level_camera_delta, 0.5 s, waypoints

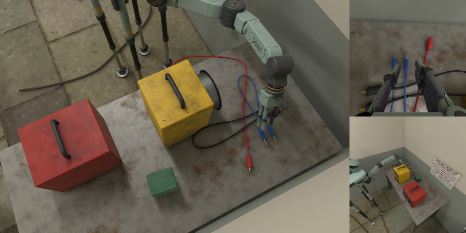R 352 999 339, 2 83 -56, -94 -17 -29, 36. Base. Camera 1082, -1 94 35, 100 1 0

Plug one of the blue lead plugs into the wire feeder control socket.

R501547483503500501494 B500500500
